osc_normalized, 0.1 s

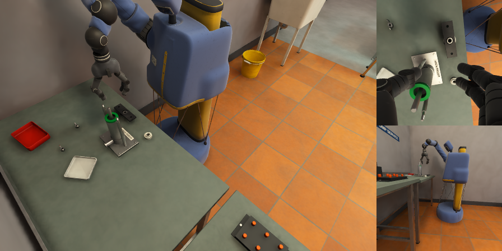R 489 146 1032, -1 -1 -100, -99 11 1, 67, tips 0 -46 177, 15 44 178, -15 44 178. Base. Camera 705 942 1697, -42 -50 -76, -79 61 4

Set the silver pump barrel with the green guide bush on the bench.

[0.079, 0.098, 0.064, 0.000, -0.002, -0.101, 0.11, 0.000, 0.000, 0.000, 0.000, 0.000, 0.000, 0.000, 0.000, 0.000, 0.000, 0.000, 0.000]
